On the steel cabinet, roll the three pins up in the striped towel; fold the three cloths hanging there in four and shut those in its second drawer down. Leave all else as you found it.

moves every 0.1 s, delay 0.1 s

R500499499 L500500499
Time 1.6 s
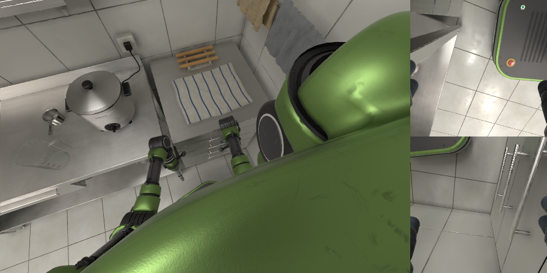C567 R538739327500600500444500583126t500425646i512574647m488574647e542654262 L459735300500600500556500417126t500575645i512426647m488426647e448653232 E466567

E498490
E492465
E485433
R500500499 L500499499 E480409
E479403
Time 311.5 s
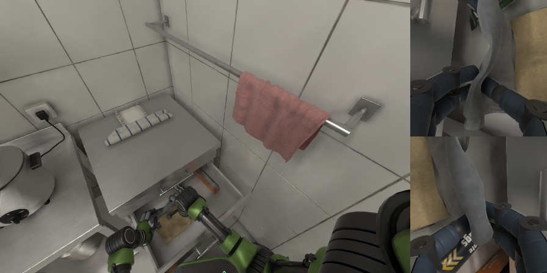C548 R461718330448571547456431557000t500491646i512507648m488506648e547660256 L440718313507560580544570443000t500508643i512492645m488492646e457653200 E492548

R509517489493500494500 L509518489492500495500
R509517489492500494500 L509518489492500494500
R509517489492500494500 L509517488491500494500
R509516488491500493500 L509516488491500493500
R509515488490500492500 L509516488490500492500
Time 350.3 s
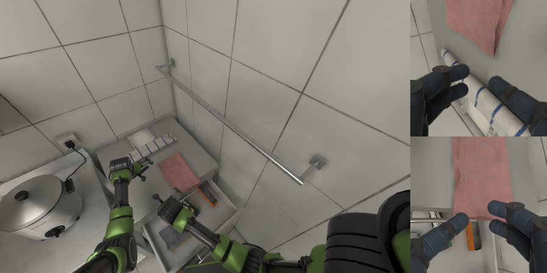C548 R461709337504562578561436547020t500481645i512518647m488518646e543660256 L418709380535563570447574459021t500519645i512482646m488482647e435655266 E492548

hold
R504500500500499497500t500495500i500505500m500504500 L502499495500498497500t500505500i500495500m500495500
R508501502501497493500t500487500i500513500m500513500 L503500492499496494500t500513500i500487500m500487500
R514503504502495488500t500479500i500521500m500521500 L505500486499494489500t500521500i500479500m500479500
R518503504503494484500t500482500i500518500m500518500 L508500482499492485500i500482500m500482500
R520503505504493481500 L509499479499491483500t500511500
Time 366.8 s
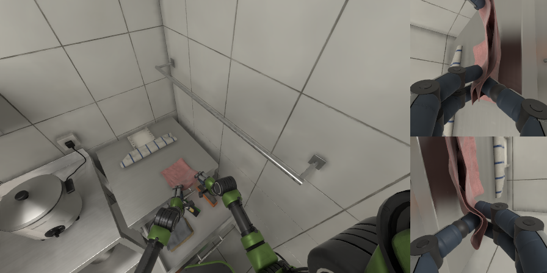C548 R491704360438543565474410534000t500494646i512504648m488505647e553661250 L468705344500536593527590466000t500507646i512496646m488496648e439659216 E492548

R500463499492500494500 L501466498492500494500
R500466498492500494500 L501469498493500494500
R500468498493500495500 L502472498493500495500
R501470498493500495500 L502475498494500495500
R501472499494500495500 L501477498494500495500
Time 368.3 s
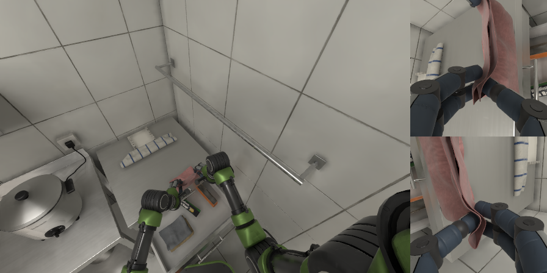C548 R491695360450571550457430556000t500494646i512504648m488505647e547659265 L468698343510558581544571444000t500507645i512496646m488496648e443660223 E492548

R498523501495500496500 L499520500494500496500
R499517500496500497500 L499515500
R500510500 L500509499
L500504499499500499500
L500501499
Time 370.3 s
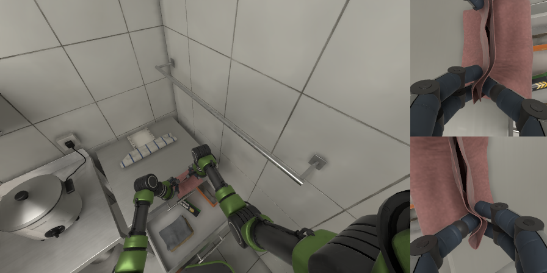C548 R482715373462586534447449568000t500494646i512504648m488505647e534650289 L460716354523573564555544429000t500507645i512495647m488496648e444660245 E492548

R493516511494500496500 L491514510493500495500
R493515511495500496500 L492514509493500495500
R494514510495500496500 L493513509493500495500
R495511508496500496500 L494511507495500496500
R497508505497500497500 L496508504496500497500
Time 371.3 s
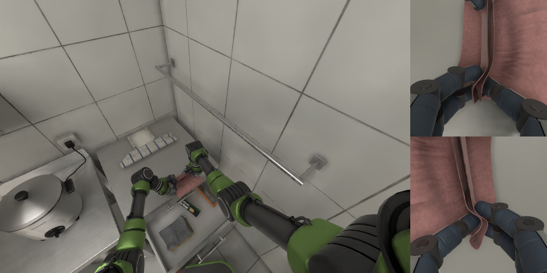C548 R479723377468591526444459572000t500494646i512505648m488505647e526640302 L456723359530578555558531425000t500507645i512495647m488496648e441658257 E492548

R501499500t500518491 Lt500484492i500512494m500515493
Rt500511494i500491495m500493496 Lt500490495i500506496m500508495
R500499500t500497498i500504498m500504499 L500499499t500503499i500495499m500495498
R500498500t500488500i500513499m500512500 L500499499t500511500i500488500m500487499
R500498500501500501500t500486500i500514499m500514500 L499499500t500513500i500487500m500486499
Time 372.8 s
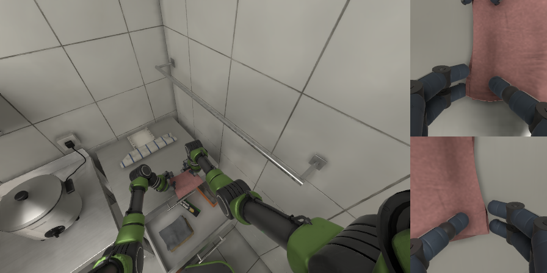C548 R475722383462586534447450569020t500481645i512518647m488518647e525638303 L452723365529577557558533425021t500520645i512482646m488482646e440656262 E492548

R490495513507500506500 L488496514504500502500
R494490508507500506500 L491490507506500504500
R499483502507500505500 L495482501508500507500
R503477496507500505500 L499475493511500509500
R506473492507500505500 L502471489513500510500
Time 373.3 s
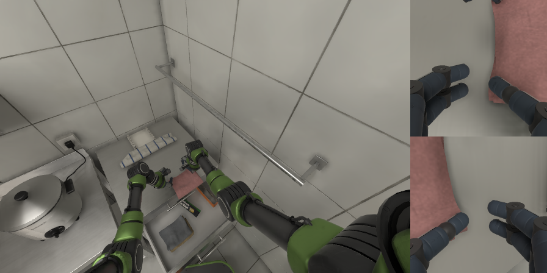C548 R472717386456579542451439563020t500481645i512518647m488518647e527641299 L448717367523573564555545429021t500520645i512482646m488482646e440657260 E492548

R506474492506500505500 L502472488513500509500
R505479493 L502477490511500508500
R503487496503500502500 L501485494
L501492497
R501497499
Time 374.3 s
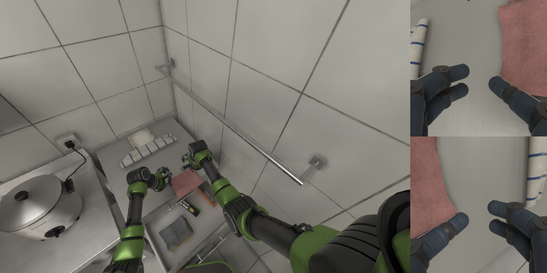C548 R473710385453575546454434559020t500481645i512518647m488518647e531647293 L448710365517567572550557435021t500520645i512482646m488482646e442659250 E492548

R504500495501500501500t500491500i500509500m500509500 L504500495502500502500t500509500i500490500m500490500
R509500490502500503500t500483500i500517500m500517500 L509500490503499503500t500518500i500482500m500482500
R517500480504499504500t500479500i500521500m500521500 L517500480506499506500t500520500i500479500m500479500
R524500471507499506500 L524500471509499508500
R530501464509499507500 L530501464512499511500m500492500
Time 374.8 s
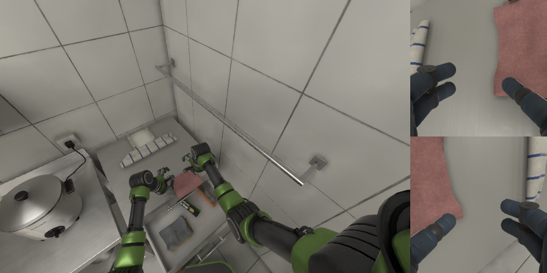C548 R478710380450572549456431557058t500461645i512537647m488537647e536652285 L452710360513564576548563439059t500539645i512463647m488463646e444660242 E492548

R533503459510499509500 L534503460514499512500t500503500
R532506459510499509500 L534506461514498513500
R531511462510499509500 L533510463514498512500
R527517466510499509500 L530516468513498512500
R523523470510498510500 L527522472512498511500
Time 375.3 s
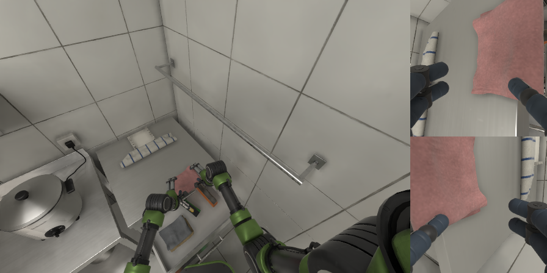C548 R490714365440556557465418545064t500459645i512540647m488540647e548660263 L466714346499549587535582454064t500541645i512460646m488460646e442660223 E492548

R519527475510498509500 L522527477511497510500
R515530481510498509500 L518530482510498509500
R510532487509499508500 L512532488510498508500
R505533493509500508500 L507533494509499508500
R500531499508500507500 L501530501508500507500
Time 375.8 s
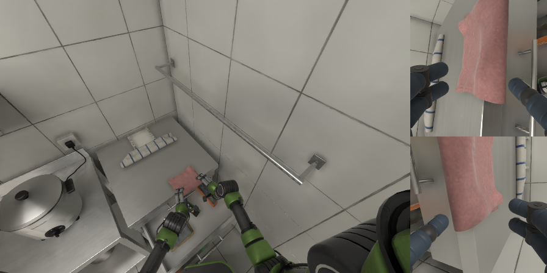C548 R495726359433541562475409533064t500459645i512540647m488540647e553661252 L471726341491536593525591467064t500541645i512460646m488460646e438660221 E492548

R496526505508500506500 L496526506507501506500
R492518511507500505500 L491519511506501505500
R488512515506500504500 L488512515505500504500
R486507517504500503500 L486506517505500503500
R486504517503501502500 L486504516504500503500
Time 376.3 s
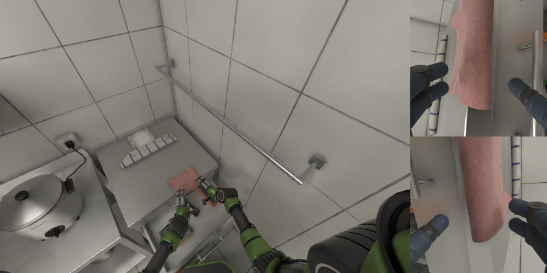C548 R491732363431532565481405526065t500458645i512540647m488540647e551661258 L468732345489528595520595474064t500541645i512460646m488460646e441660225 E492548

R489502514503500502500 L489502514
R492501509 L492501510
L495500505501500501500
R498499502
hold
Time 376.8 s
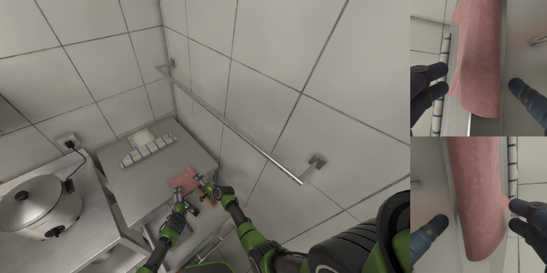C548 R488733367430529566482404523065t500458645i512540647m488540647e549660262 L465733349489525596518596477064t500541645i512460646m488460646e442661228 E492548

R500499500
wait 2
R500498499501501501500t500502500i500498500m500498500 L500499499501500500500t500498500i500502500m500502500
Rt500507500i500495500m500495500 L500498499502500501500t500494500i500505500m500505500
R500497499502500502500t500501500i500499500m500499500 L500497499t500499500i500501500m500501500
R500496499502500502500t500506500i500495500m500495500 L501496499502500502500t500494500i500505500m500505500
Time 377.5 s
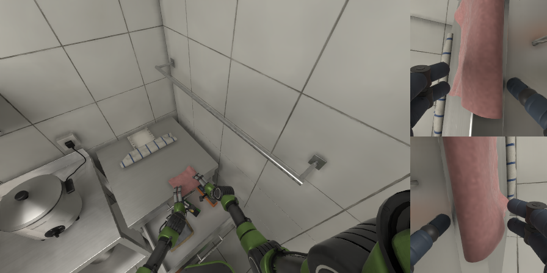C548 R488732368430527566484404522058t500462645i512537647m488538647e549660262 L465732349489524596517596478058t500538645i512462646m488463646e442661228 E492548

R501496498502500501500t500503500 L501496499t500497500i500503500m500503500
R501496498502500501500i500498500m500498500 L501496498m500502500
R501495498t500509499i500493499m500493499 L501495498501500501500t500492498i500507499m500507499
R501495498t500505500i500495500m500495500 L501495498t500495500i500505500m500505500
R501495498t500504500i500495500m500495500 L501495498i500505500
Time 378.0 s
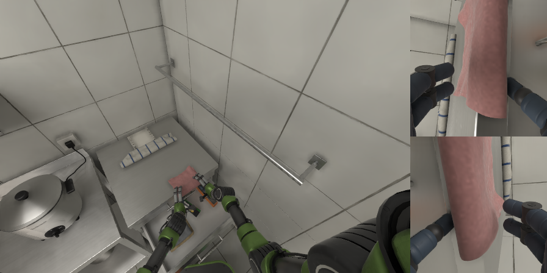C548 R488731367430525567485403520045t500470645i512531646m488531646e550660261 L465731349489522597515597480045t500531644i512469646m488469646e442661227 E492548

R501495498t500504500i500496500m500496500 L501496498501500500500t500497501i500504501m500504501
R501496498501500501500i500495500m500495500 L501496498t500496501i500504501m500504501
R501496498i500498500m500498500 L501496498501500501500t500496500i500505500m500505500
R501496498t500508498i500494499m500494499 L501496498t500496500i500505500m500505500
Rt500504500i500496500m500496500 Lt500496499i500503499m500503499
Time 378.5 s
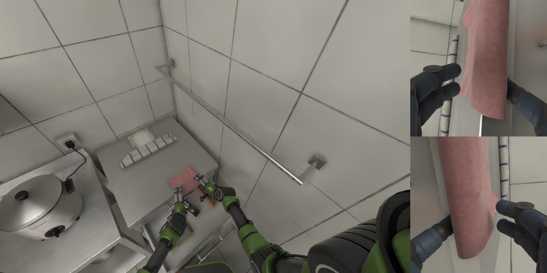C548 R489729367430524567486403519035t500474645i512526646m488526646e550660260 L465729349488521597515597481035t500526645i512474647m488474647e441661226 E492548

R501498498t500503500i500496500m500496500 L501498498t500491497i500506498m500507498
R501499498t500502502i500496501m500497501 L501498498t500490497i500508498m500508498
R501499497t500503501i500496501m500496501 L501498497t500487496i500510497m500510497
Rt500504500i500496500m500496500 Lt500500502i500502501m500502501
R501499497t500505500i500495500m500495500 L501499497t500502503i500501502m500501502
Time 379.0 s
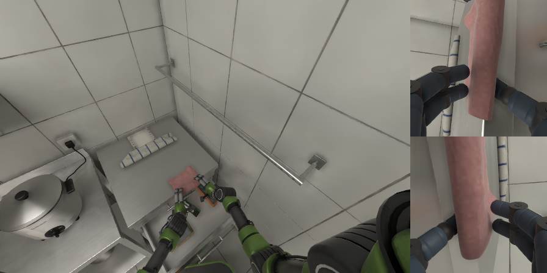C548 R489729366430524567486403519022t500480645i512520647m488520647e551660259 L466729348488521597514597481015t500515643i512483645m488483645e441660226 E492548

Rt500502499i500498499m500498499 L501500498t500502503i500500502m500500502
R501500498500500499500t500508497i500494498m500494498 L501501498500500499500t500498501i500503501m500503501
R501500498499500499500t500513494i500489496m500489496 L501501498t500496500i500504500m500504500
R502501497t500515494i500488496m500488496 L502501497499500499500t500496500i500504500m500505500
R502501497 L502501497t500496500i500505500m500505500
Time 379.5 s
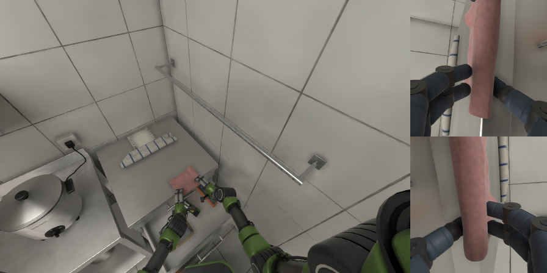C548 R489729366430525567485403520000t500493641i512510644m488510644e551660258 L466729347488521597515597480011t500514645i512486646m488486646e441660226 E492548

R502501497i500494498 L502501497t500496500i500504500m500505500
Rm500495499 Lt500496500i500505500m500505500
Rt500506498 Lt500496500i500505500m500505500
Lt500496500i500505500m500505500
Rt500507498i500494498m500494498 Lt500496500i500505500m500505500
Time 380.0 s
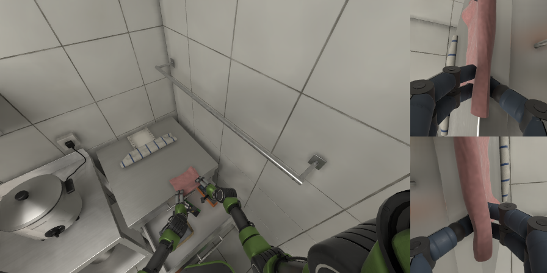C548 R490730365430525567485403520000t500493641i512509644m488509644e551661258 L466730347489522597515597480001t500510646i512492647m488492647e441660226 E492548

Ri500493498 Lt500495500i500506500m500506500
Lt500499499i500506499m500507499
Rt500507497m500493498 Li500508499m500508499
Rt500508497i500492497 Lt500490496i500508497m500509496
Lt500483493i500511495m500512494
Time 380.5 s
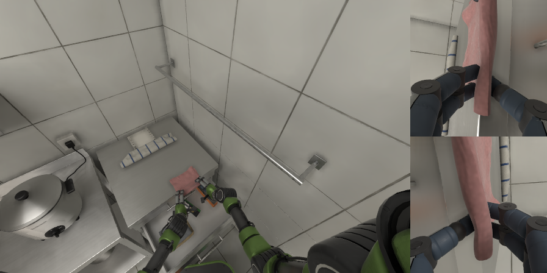C548 R490730365430525567485403520000t500493642i512510645m488509645e551661258 L466730347489522597515597480000t500511647i512495648m488494648e441660226 E492548

R500498498499500499500i500491497m500493497 L500498498499500499500t500478490i500513492m500515491
R500496496t500509496m500492497 L500496496
R500492492498500498500 L501492492498500498500
R501488488497500498500 L501488489497500498500
R501483485496500497500m500492497 L502483485496500497500i500515493
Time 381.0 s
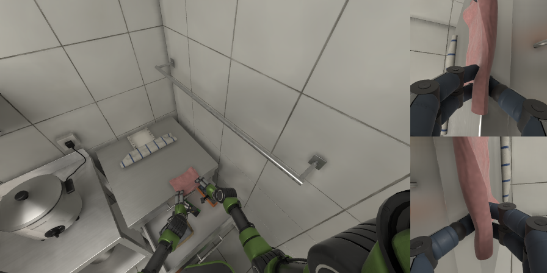C548 R490728363430527566483404522000t500493642i512510645m488509645e552661255 L467728345489524596517596478000t500509646i512494647m488494648e440660223 E492548

R501480482495500496500 L502480482496500496500
R501478481495500496500 L502479481495500496500
R501478480495500496500 L501479480495500496500
R499479479495500496500 L500479480495500496500
R497481478494500496500 L498480479495500496500
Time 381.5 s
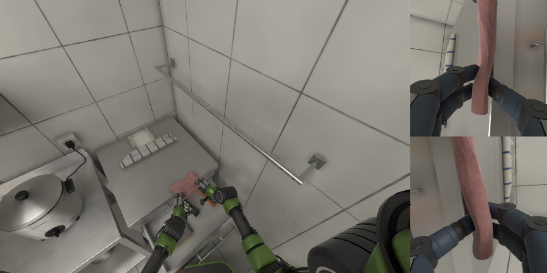C548 R490720356432536564478407529000t500493642i512509645m488509645e554661248 L467720338490532594522593471000t500509646i512494647m488494648e436659216 E492548

R494483477494500495500 L494482477494500495500
R491484475494500495500 L491484475494500495500
R489485474494500495500 L489486474494500495500
R488486473494500495500 L488486473494500495500
R487486474494499496500 L487487474494500495500
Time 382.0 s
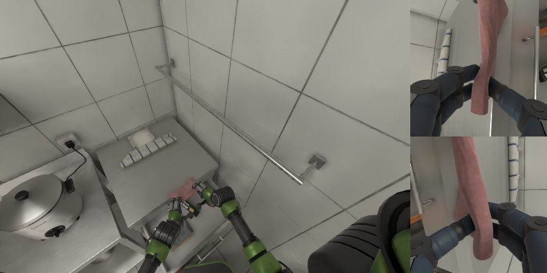C548 R487714347435546561472411537000t500493642i512509645m488509645e557661243 L464714329493540591528589463000t500509646i512494647m488494648e434656206 E492548

R486487474494499496500 L486487474494500495500
R484489475494499496500 L484489475494500496500
R481491477494500495500 L481491477494500496500m500515493
R477493479494500496500i500490496 L477494479495500496500
R474495481495500496500 L474496481495500496500
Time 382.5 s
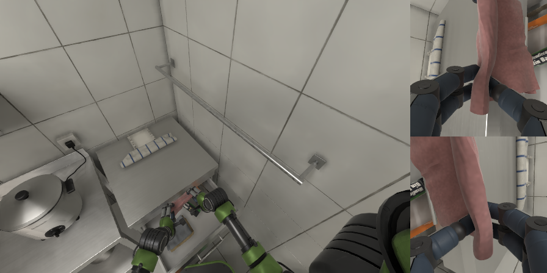C548 R480710337438555556466417544000t500493642i512509645m488509645e559661243 L457710319496548588534583456000t500509646i512494647m488494648e436652195 E492548

R472497481495500496500 L472498481495500496500
R471498482495499496500 L471498483495499496500
R471498482495499496500m500492497 L471498483495499496500
R471498483495499497500 L471498483495499497500
R473499484495500497500 L473499484496500497500
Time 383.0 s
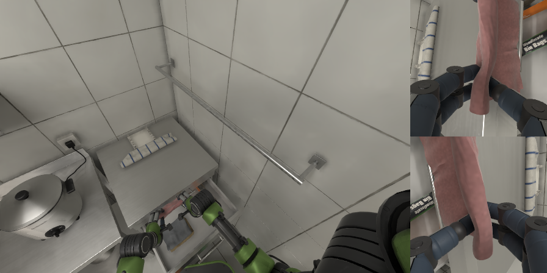C548 R468710329441562552461422550000t500493642i512509645m488509645e556661248 L444710311498555584539577450000t500509646i512494647m488494648e449650190 E492548

R475499486496500497500 L476499485497500497500
R481499489497500498500 L482499489497500498500
R486499492498500498500 L487499492498500498500
R492499495
R496499497
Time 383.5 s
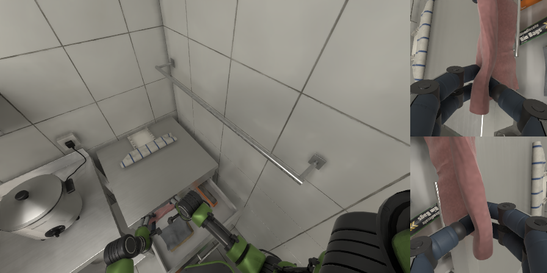C548 R461710326444566550459425553000t500493642i512509645m488509645e552661252 L438710308500558582541575447000t500509646i512494647m488494648e460649192 E492548

R499499498499499500500
hold
hold
hold
L500500499
hold
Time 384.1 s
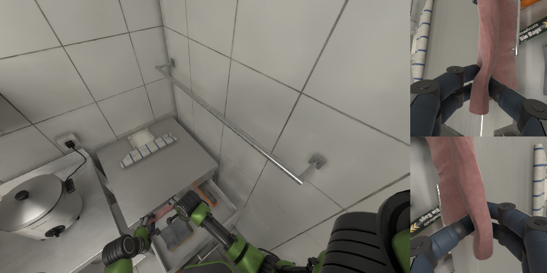C548 R461709325443566549459426553000t500493642i512509645m488509645e551661252 L438710308500558582541575447000t500509646i512494647m488494648e460649192 E492548

R500500500
R500503500e500504500 L500503499e500504500
R501509499e500509500 L500508499e500509500
R501516499e501516499 L500515499e500516500
R501522499e501522499 L500522500e500522500
R500528500e500526500 L500529500e499526501
R500533500e500528500 L500533500e499528501
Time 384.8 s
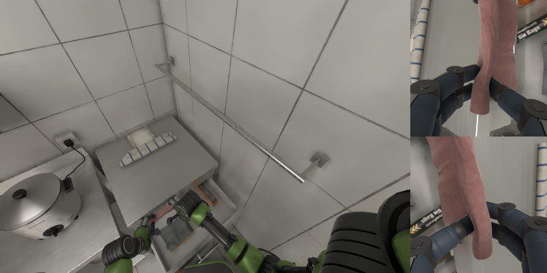C548 R461710325443566549459426553000t500493642i512509645m488509645e551662252 L438710308500558582541574447000t500509646i512494647m488494648e460650192 E492548

R500532500e500528500 L501532499e499528500
R501530499e500528500 L501529499e499528500
R501528499e501528499 L501527499e500528500
R501528499e501528500 L500528499e500528500
R500528499e500528500 L500528499e500528500
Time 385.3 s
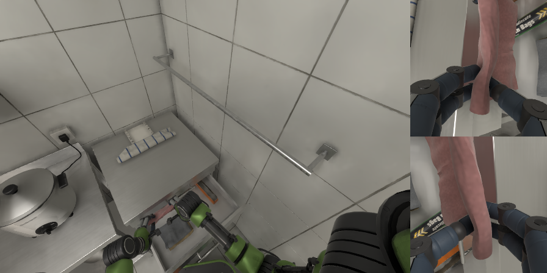C548 R461711325443566549459426553000t500493642i512509645m488509645e552662252 L438711308500558582541575447000t500509646i512494647m488494648e460650192 E492548

R500527499e500528500 L500527499e500528500
R500527499e500528500 L500527500e499528500
R500526500e500528500 L500526500e499528500
R501526500e500528500 L501527500e499528500
R501527500e500528500 L501527499e499528500
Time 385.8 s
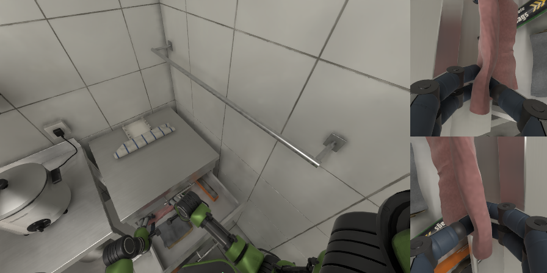C548 R461711325443566549459426553000t500493642i512509645m488509645e551661252 L438711308500558582541575447000t500509646i512494647m488494648e460649192 E492548

R501528499e500528500 L501528499e500528500
R500528499e500528500 L500527499e500528500
R500527499e500528500 L500527499e500528500
R500527500e500528500 L500527500e500528500
R500526500e500528500 L500527500e500528500
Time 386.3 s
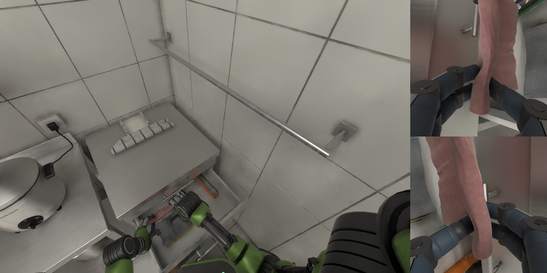C548 R461711325443566549459426553000t500493642i512509645m488509645e551662252 L438711308500558582541575447000t500509646i512494647m488494648e460650192 E492548

R501525500e500528500 L500526500e500528500
R501522499e500528500 L500522499e500528499
R501516499e501523500 L501516499e500522499
R500509499 L501509499
hold
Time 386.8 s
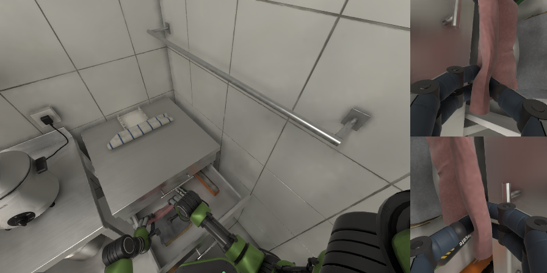C548 R461710325443566549459426553000t500493642i512509645m488509645e552661252 L438710308500558582541574447000t500509646i512494647m488494648e460650192 E492548

hold
hold
hold
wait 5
R500501502 L499500502
R499501506501500501500 L498501505500499501500
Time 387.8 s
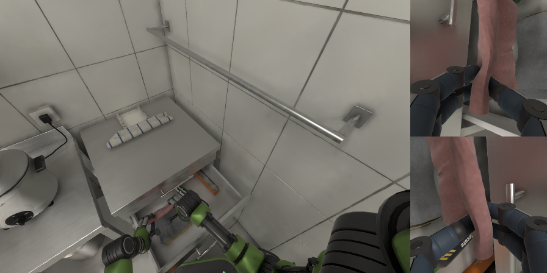C548 R461710326443566549459426553000t500493642i512509645m488509645e551661252 L438710308500558582541575447000t500509646i512494647m488494648e460649192 E492548

R496502511501499502500 L495502511500498502500
R494503516 L494503515499497503500
R493505518500498503500 L493504518499497504500
R494506518 L493505518499497504500
R496509514 L495508513499497503500
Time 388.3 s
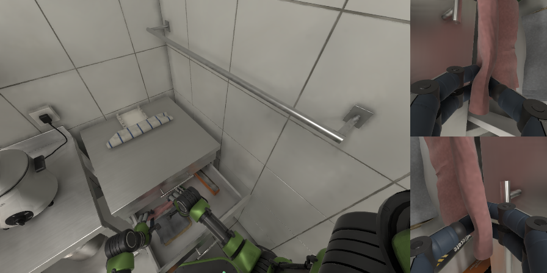C548 R458711332440564548460424552000t500493642i512509645m488509645e548661255 L435711314495558581540576448000t500509646i512494647m488494648e456652196 E492548

R499511508499499500500 L498511508498498501500
R501514502 L500515501498498499500
R503517497498499498500 L502516497497499498500
R505518494496500497500 L504518494496500497500
R506518493495500496500 L506517493495500497500
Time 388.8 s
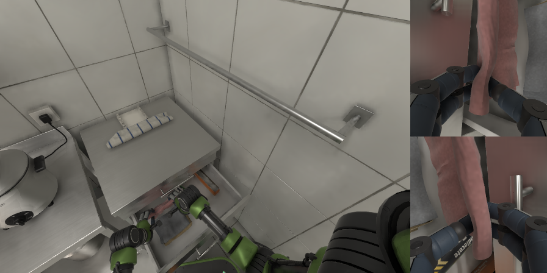C548 R459717333441566546459426553000t500493642i512509645m488509645e547660257 L435717315494561579542574447000t500509646i512494647m488494648e455653199 E492548

R507517491494500496500 L507518491494500496500
R508517490493500495500 L508517490493500495500
R508516489492500494500 L508517488492500494500
R508516489492500494500 L509516488492500493500
R509516488491500493500 L509516488491500493500
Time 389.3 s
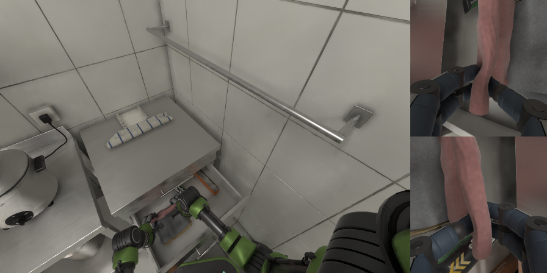C548 R462724329446574539454434560000t500493642i512509645m488509645e545660258 L438724311498568573546565440000t500509646i512494647m488494648e454654200 E492548

R509516488490500492500 L509516488491500493500
R510515487489500492500 L510515487490500492500
R510514487489500491500 L510514486489500491500
R510513487488500491500 L510513487488500491500
R510513487488500491500 L510513487488500491500
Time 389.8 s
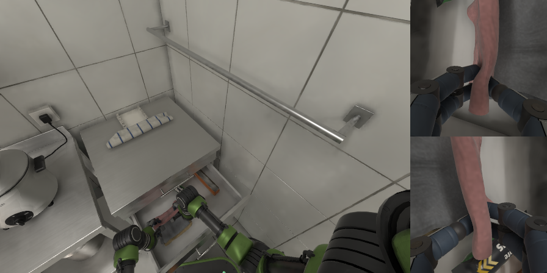C548 R466731323456586527447451569000t500493642i512509645m488509645e542660261 L443731305508579561554549431000t500509646i512494647m488494648e454655203 E492548

R510512487489500492500 L509513488489500492500
R509511488490500493500 L509511488490500492500
R507509490492500494500 L507509490492500494500
R505506493494500495500 L505506493494500496500
L503503496
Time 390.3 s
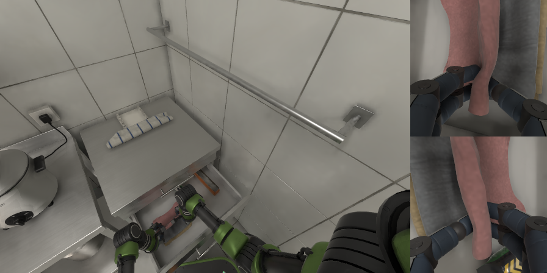C548 R469735319464592516443465574000t500493642i512509645m488509645e539659264 L446735301515584552558535426000t500509646i512494647m488494648e454656207 E492548

R502501498 L502501497
hold
hold
hold
hold
R501499499 Lt500481491i500514493
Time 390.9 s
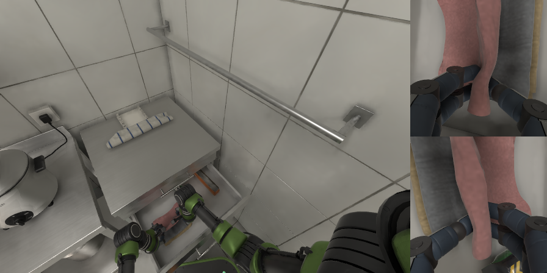C548 R469736319465592515443466575000t500493642i512509645m488509645e539659265 L446736301515585551558534426000t500509646i512494647m488494648e454656207 E492548

Rt500503498i500496498m500498498 L501499499t500489494i500507496m500507495
R502498497t500491502i500507501m500508501 L502499498t500504498i500493499m500493498
R502498497t500483503i500514502m500514502 L503498497t500515499i500483499m500484499
R503498496t500481503i500515501m500515502 L503497496t500517500i500482500m500482500
R503498496t500488502i500510501m500510501 L503497496m500486501
R503497496 L503497496t500506500i500494500m500494500
R503497496t500499500 L503497496t500501500
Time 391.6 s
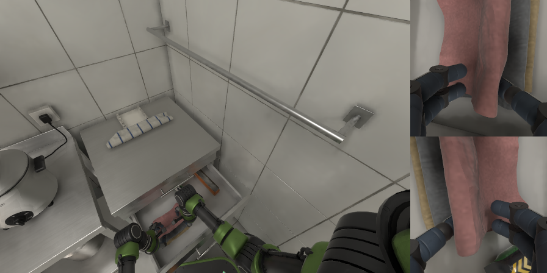C548 R470735318465592515443466575031t500475646i512523647m488523647e540659263 L447735300515585551558534426031t500525645i512476647m488476647e454656206 E492548

R503497496 L503498496
R503498496 L503498496
R503498496 L503498496
R503497496 L503497496
R503497496 L503497496
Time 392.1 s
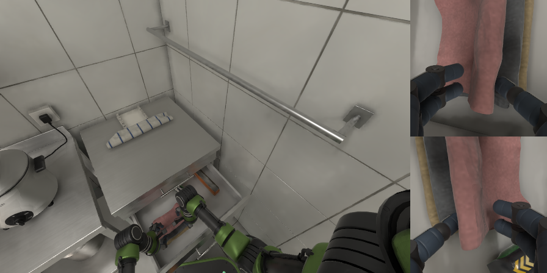C548 R471734316465592515443466575032t500475645i512524647m488524647e542659262 L448734298515585551558534426032t500525645i512476646m488476646e454655204 E492548

R503496496 L503496496
R502492496501500501500 L503492496501500500500
R502487496502500502500 L502487497502500501500
R502481497503500503500 L502481497503500502500
R502476497504500503500 L502476498504500503500
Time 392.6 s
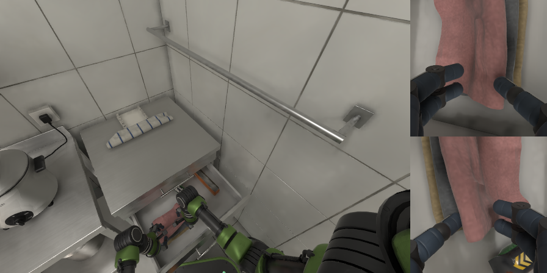C548 R472731315464592516443464574032t500475645i512524647m488524647e544660259 L449731297515584552558535426032t500525645i512476646m488476646e454654201 E492548

R502472498506500504500 L502472498506500504500
R503470498507500505500 L503469499507500505500
R505468500510500508500 L505468499510500508500
R507466500513500510500 L507466500513500510500
R509465501515500511500 L509465501515501511500
